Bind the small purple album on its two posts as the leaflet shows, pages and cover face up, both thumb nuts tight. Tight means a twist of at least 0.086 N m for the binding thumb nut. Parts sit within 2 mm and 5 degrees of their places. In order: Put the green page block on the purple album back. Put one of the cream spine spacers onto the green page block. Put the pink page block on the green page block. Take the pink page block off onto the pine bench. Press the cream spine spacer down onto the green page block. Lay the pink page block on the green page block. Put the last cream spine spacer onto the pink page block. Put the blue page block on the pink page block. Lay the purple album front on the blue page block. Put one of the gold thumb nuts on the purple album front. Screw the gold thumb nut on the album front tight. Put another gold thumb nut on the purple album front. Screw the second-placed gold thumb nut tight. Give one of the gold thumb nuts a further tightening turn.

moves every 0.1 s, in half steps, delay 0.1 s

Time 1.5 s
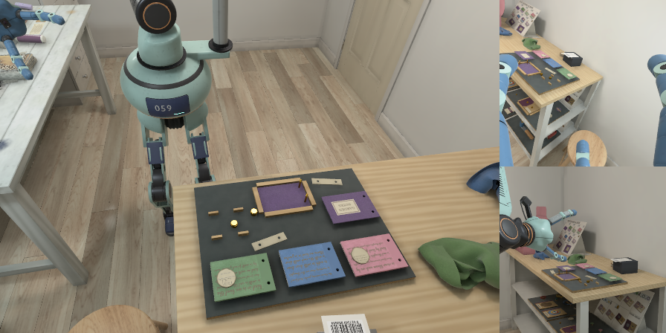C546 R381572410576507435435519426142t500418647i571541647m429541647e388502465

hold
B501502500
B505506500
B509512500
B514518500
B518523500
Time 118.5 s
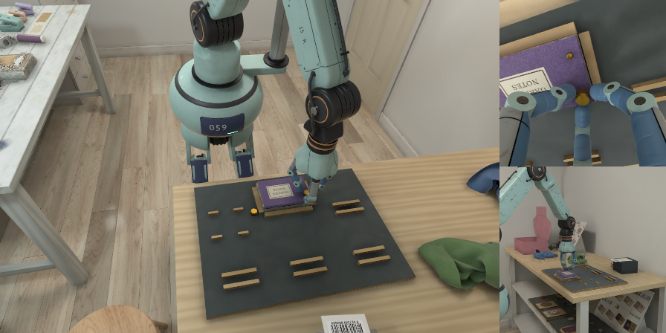C546 R539639367500600500593500464020t500482646i516509647m484509647e506512415

R500500500502386499500
R500500500502386499500
R500500500500386500500
R500500500500386500500
R500500500500382500500
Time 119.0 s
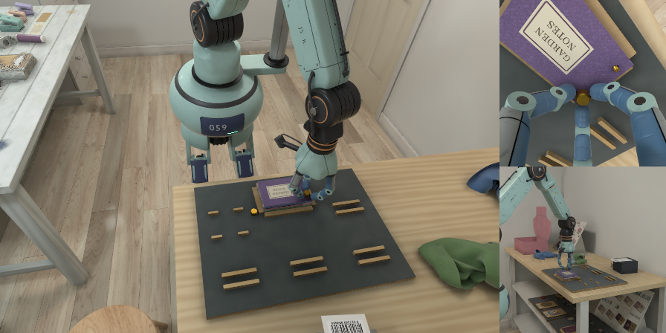C546 R539639367500600500574500567020t500482646i516509647m484509647e506512415

R500500500500384500500
R500500500500386500500
R500500500500388500500
R500500500500408500500
R500500500500432500500
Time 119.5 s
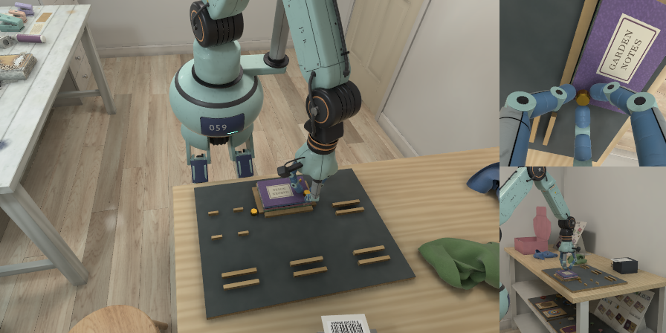C546 R539639367500600500481500598020t500482646i516509647m484509647e506512415

R500500500500462500500
R500500500500486500500
hold
hold
R500500500500528500500t500505500i495497500m505497500
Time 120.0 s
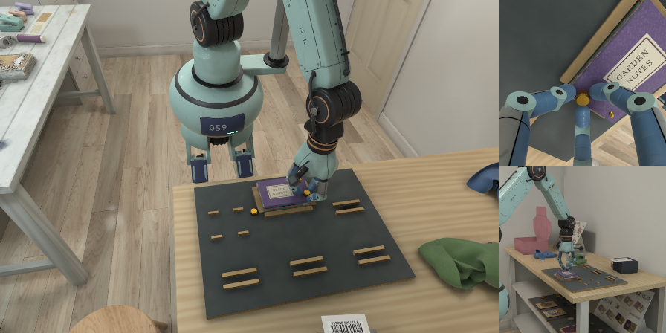C546 R539639367500600500464500593020t500482646i516509647m484509647e506512415

R500500500500558500500
R500500500500584500500t500505500i495497500m505497500
R500500500500606500500t500501499i497499498m503498498
R500502500500614500500t500504498i493497496m506496496
R500502500498616501500t500507496i489495494m510493494
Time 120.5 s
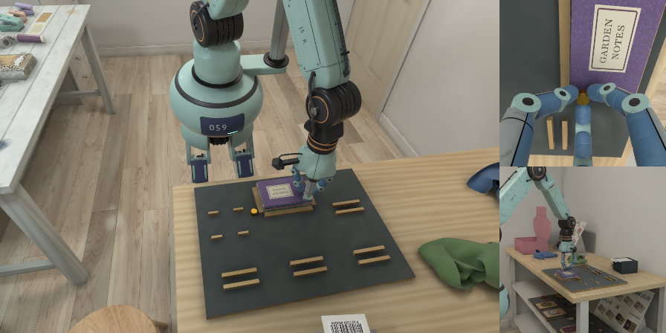C546 R539639367500600500535500594013t500485647i513507647m488508647e506512415

R500500500498614501500t500509496i488494494m511493494
R500500500500616500500t500508496
R500500500500618500500m510493494
R500500500500618500500i488495494
R500500500500614500500
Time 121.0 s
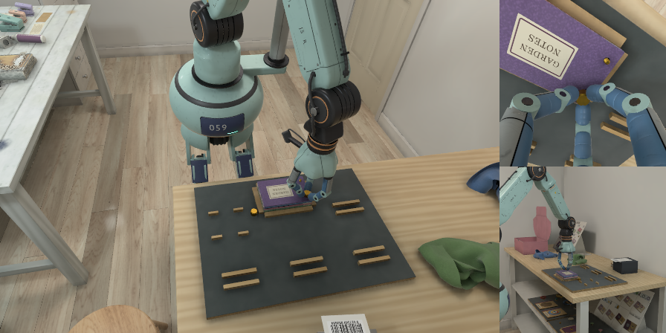C546 R539639367500600500599500511011t500486646i512506647m488507647e506512415

R500500500500616500500
R500500500500618500500
R500500500500614500500
R500500500500616500500
R500500500500618500500
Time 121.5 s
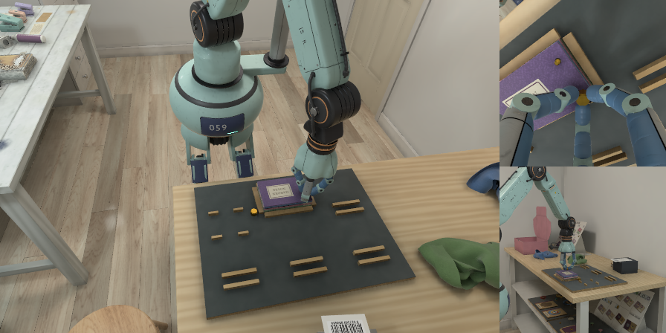C546 R539639367500600500555500416011t500486646i512506647m488507647e506512415

R500500500500616500500
R500500500500614500500
R500500500499614502500
R500500500499614502500
R500500500500616500500
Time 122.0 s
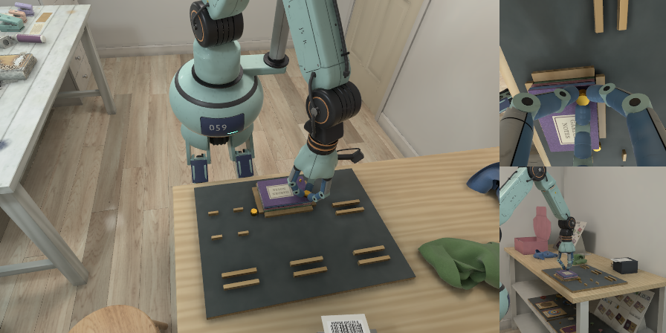C546 R539639367499600500440500420011t500486646i512506647m488507647e506512415

R500500500499616498500m509492494
R500500500498614501500
R500500500498614501500
R500500500500618500500
R500500500500612500500
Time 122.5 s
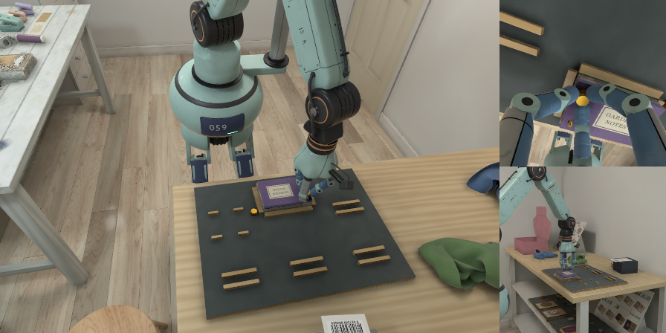C546 R539639367500600500401500517011t500486646i512507646m488506647e506512415

R500500500500594500500
R501498502500570500500
R500500500500538500500
R500500500
hold
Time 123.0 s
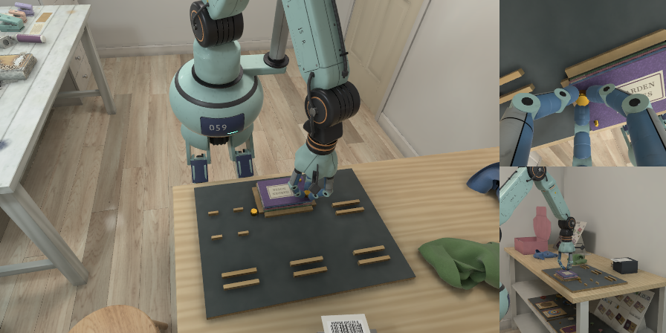C546 R539639367501600500425500566011t500486646i511507646m487506647e506512415

hold
R500498500500472500500t500506497i492496496m508495496
R500498500500442500500t500502499i497499499m503498499
R500498500500414500500t500499500i501500500m499501500
R500500500500396500500t500497500i503501500m498502500
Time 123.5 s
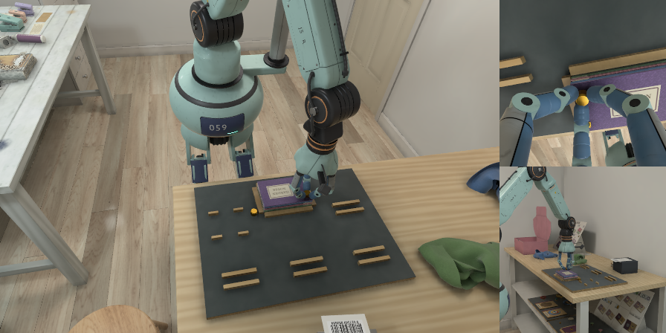C546 R539639367500600500409500541013t500486646i511508647m486506647e506512415

R500500500500386500500
R500500500500384500500
R500500500500382500500i502501500m499501500
R500500500502384499500t500499500
R500500500502384499500m499501500
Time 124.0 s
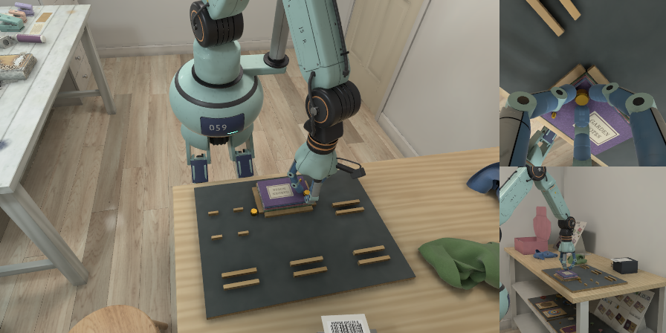C546 R539639367500600500421500438018t500483646i515509647m485508647e506512415

R500500500500382500500
R500500500500386500500m500501500
R500500500502384499500
R500500500502386499500
R500500500500384500500
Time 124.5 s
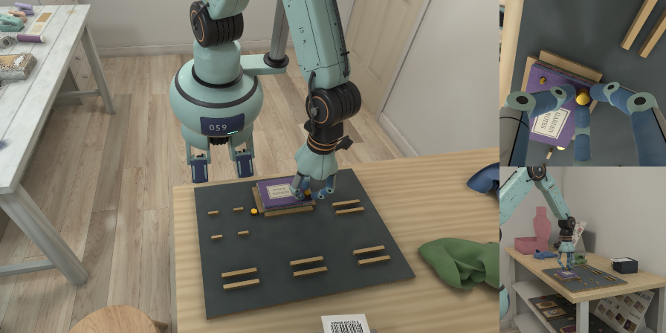C546 R539639367500600500520500402020t500482646i515509647m484509647e506512415

R500500500500384500500
R500500500500384500500
R500500500500386500500
R500500500502382499500
R500500500502386499500
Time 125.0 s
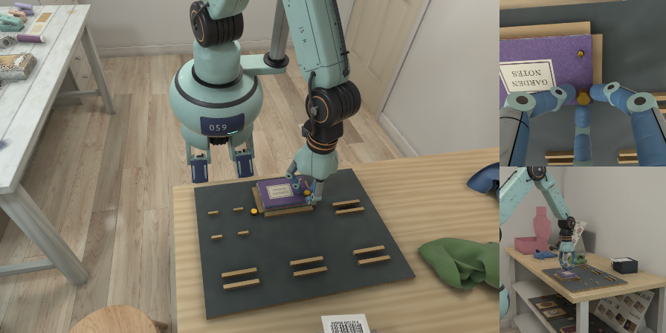C546 R539639367500600500597500474020t500482646i515509647m484509647e506512415

R500500500500386500500
R500500500500386500500
R500500500500382500500
R500500500500384500500
R500500500500386500500
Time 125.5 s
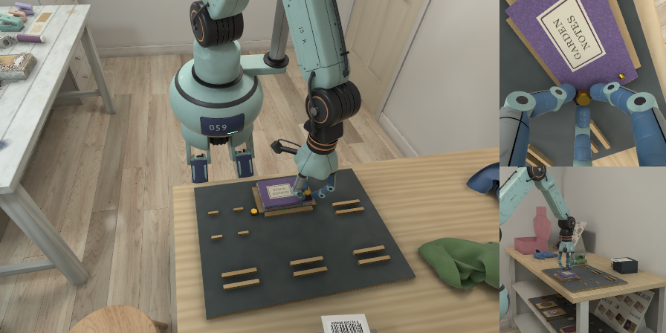C546 R539639367500600500566500575020t500482646i515509647m484509647e506512415

R500500500500386500500
R500500500502388499500
R500500500502408499500
R500500500500430500500
R500500500500462500500
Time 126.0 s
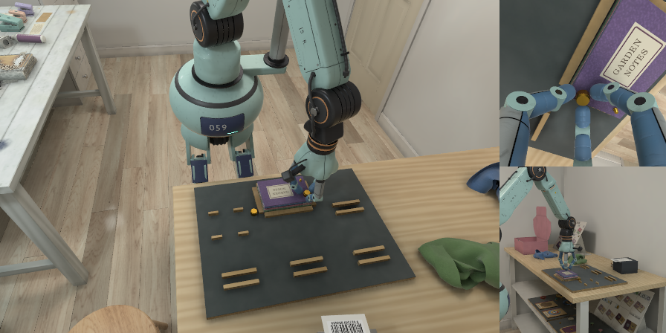C546 R539639367500600500475500597020t500482646i515509647m484509647e506512415

hold
R500500500500498500500
hold
R500500500500506500500t500504501i496497500m505497500
R500500500500528500500
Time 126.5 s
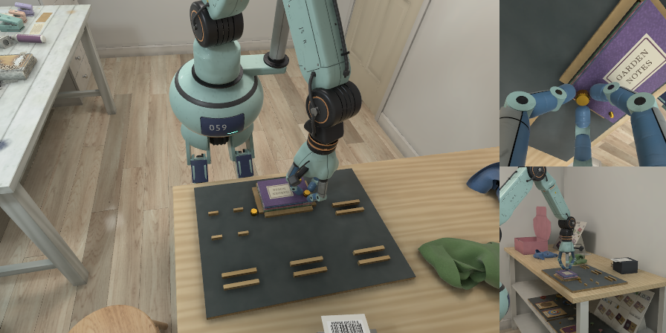C546 R539639367500600500465500594020t500482646i515509647m484509647e506512415

R500500500500554500500t500505500i495497500m505497500
R500500500498582501500t500504499i499500499m501499499
R500500500498604501500t500504498i495498498m506496497
R500500500500614500500t500507497i491496495m510493494
R500500500500616500500t500509495i487494493m513491492
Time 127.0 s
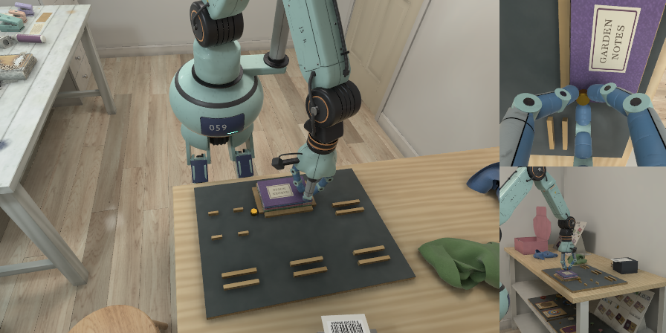C546 R539639367500600500534500594013t500486647i513507647m488508647e506512415

R500500500500618500500m512492493
R500500500500616500500
R500500500500616500500
R500500500500614500500
R500500500500618500500
